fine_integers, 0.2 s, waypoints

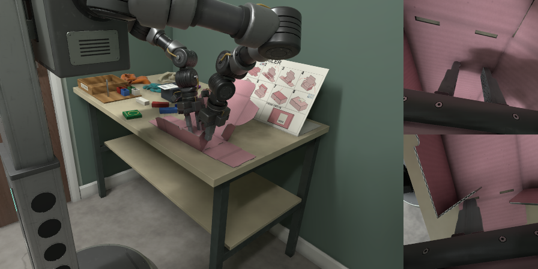R 439 -136 54, 0 25 -97, 100 5 1, 0. L 496 15 17, 1 -28 -96, 100 3 0, 37. Base. Camera -215 -874 521, 58 69 -42, 77 -63 3
43879,-13623,5432,-20310,-21446,-2769,0,49607,1541,1686,20328,21023,-2838,3654,0,0,0

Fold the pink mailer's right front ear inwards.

42342,-10367,4927,-20441,-21544,-2274,80,49270,1589,485,20414,21020,-2895,3781,4,-1,3
